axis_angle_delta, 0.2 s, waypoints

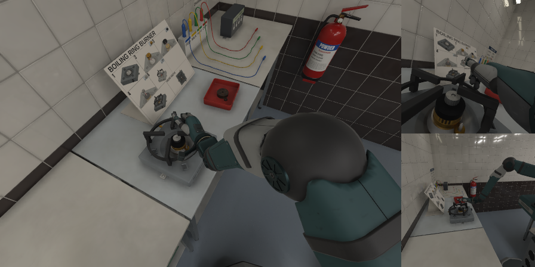R 272 689 103, -8 63 -78, 62 64 45, 0, tips 64 95 80, 23 61 91, 5 63 96. Base. Camera 15 316 705, 40 42 -81, 70 -71 -3

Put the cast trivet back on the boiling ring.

position: -0.1 -0.1 -2.2; thumb: 0.0 0.0 0.0; index: 0.0 0.0 0.0; middle: 0.0 0.0 0.0
base: 0.0 0.0 0.0
